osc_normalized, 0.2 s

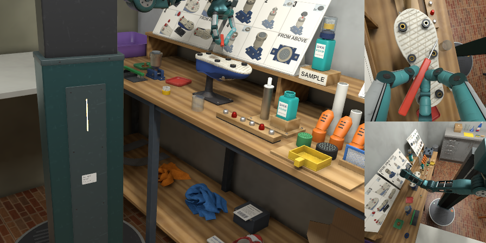R -24 -558 223, -38 19 -90, 52 85 -4, 6, tips 0 -20 154, 6 4 149, -5 3 149. Base. Camera -1240 322 504, 79 -48 -38, -50 -87 6

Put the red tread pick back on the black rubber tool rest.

[-0.035, 0.125, -0.001, 0.125, 0.141, -0.010, 0.95, 0.000, 0.000, 0.000, 0.000, 0.000, 0.000, 0.000, 0.000, 0.000, 0.000, 0.000, 0.000]
